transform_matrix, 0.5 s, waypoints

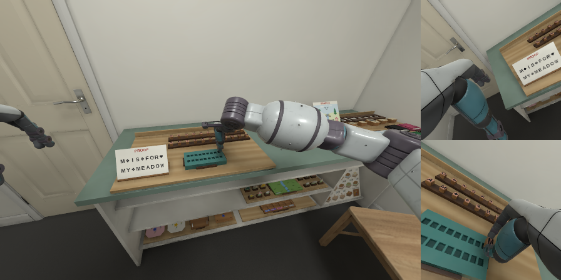R 796 -217 879, 9 -1 -100, 98 -16 9, 6, tips 21 39 153, 24 74 154, 9 56 78. L 637 333 1045, 0 0 -100, -100 0 0, 119, tips 22 14 152, 30 -130 154, 6 -130 154. Base. Head -16 31. Camera 264 -24 1253, 82 -23 -52, -27 -96 0
right matrix: 0.159 0.983 0.087 0.796 0.987 -0.158 -0.014 -0.217 0.000 0.088 -0.996 0.879; gripper: 0.006; thumb: 0.021 0.039 0.153; index: 0.024 0.074 0.154; middle: 0.009 0.056 0.078
left matrix: 0.001 -1.000 -0.001 0.637 -1.000 -0.001 0.000 0.333 0.000 0.001 -1.000 1.045; gripper: 0.119; thumb: 0.022 0.014 0.152; index: 0.030 -0.130 0.154; middle: 0.006 -0.130 0.154
base: 0.000 0.000 0.000
head: -0.272 0.546

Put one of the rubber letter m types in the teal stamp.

right matrix: 0.159 0.984 0.085 0.796 0.987 -0.158 -0.013 -0.217 0.000 0.087 -0.996 0.870; gripper: 0.000; thumb: 0.022 0.048 0.150; index: 0.025 0.066 0.152
left matrix: 0.000 -1.000 0.000 0.637 -1.000 0.000 -0.001 0.333 0.001 0.000 -1.000 1.045
head: -0.270 0.546
